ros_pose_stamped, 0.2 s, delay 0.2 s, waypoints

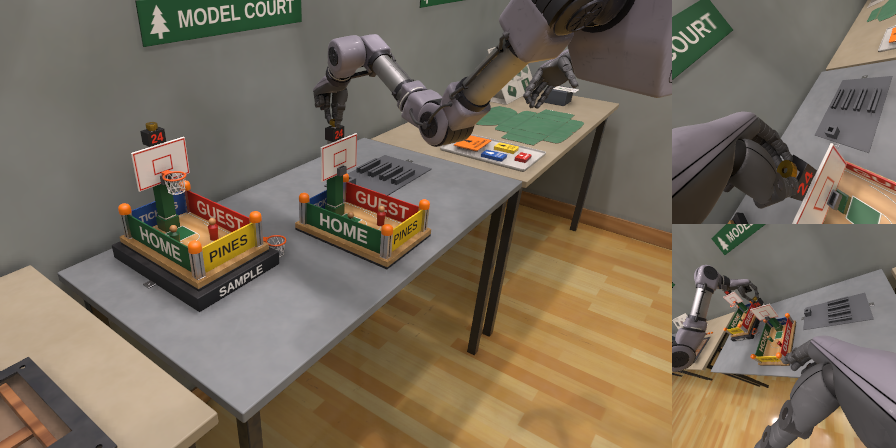R 349 -213 410, -56 67 -48, 82 38 -43, 96, tips 15 -12 123, 26 105 124, 5 106 125, -16 106 122, -40 102 103. L 661 248 315, 0 1 -100, -98 19 0, 19, tips 15 -29 124, 22 -62 125, 5 -63 125, -12 -43 56, -28 -40 50. Base. Camera -505 947 753, 75 -45 -49, -51 -86 1
right_pose: {position: {x: 0.3488, y: -0.2126, z: 0.4096}, orientation: {x: -0.548, y: -0.664, z: -0.091, w: 0.500}}
right_gripper: {position: 0.0960}
right_thumb: {thumb_x: 0.0151, thumb_y: -0.0121, thumb_z: 0.1231}
right_index: {index_x: 0.0259, index_y: 0.1055, index_z: 0.1244}
right_middle: {middle_x: 0.0050, middle_y: 0.1064, middle_z: 0.1253}
right_ring: {ring_x: -0.0161, ring_y: 0.1062, ring_z: 0.1217}
right_little: {little_x: -0.0397, little_y: 0.1020, little_z: 0.1032}
left_pose: {position: {x: 0.6609, y: 0.2484, z: 0.3154}, orientation: {x: -0.638, y: 0.770, z: 0.004, w: 0.004}}
left_gripper: {position: 0.0191}
left_thumb: {thumb_x: 0.0151, thumb_y: -0.0286, thumb_z: 0.1240}
left_index: {index_x: 0.0218, index_y: -0.0623, index_z: 0.1251}
left_middle: {middle_x: 0.0050, middle_y: -0.0630, middle_z: 0.1248}
left_ring: {ring_x: -0.0118, ring_y: -0.0428, ring_z: 0.0556}
left_little: {little_x: -0.0277, little_y: -0.0401, little_z: 0.0505}
base: {forward: 0.0000, left: 0.0000, turn_left: 0.000}

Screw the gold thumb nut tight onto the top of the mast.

right_pose: {position: {x: 0.3486, y: -0.2123, z: 0.4099}, orientation: {x: -0.547, y: -0.666, z: -0.090, w: 0.499}}
right_thumb: {thumb_x: 0.0150, thumb_y: -0.0120, thumb_z: 0.1231}
right_index: {index_x: 0.0259, index_y: 0.1054, index_z: 0.1244}
right_ring: {ring_x: -0.0161, ring_y: 0.1062, ring_z: 0.1218}
left_pose: {position: {x: 0.6610, y: 0.2496, z: 0.3156}, orientation: {x: -0.311, y: 0.951, z: 0.001, w: 0.001}}
left_gripper: {position: 0.0043}
left_thumb: {thumb_x: 0.0163, thumb_y: -0.0492, thumb_z: 0.1172}
left_index: {index_x: 0.0208, index_y: -0.0514, index_z: 0.1213}
left_middle: {middle_x: 0.0050, middle_y: -0.0540, middle_z: 0.1209}
left_ring: {ring_x: -0.0115, ring_y: -0.0420, ring_z: 0.0562}
left_little: {little_x: -0.0274, little_y: -0.0398, little_z: 0.0509}
base: {forward: 0.0001, left: 0.0007, turn_left: -0.001}
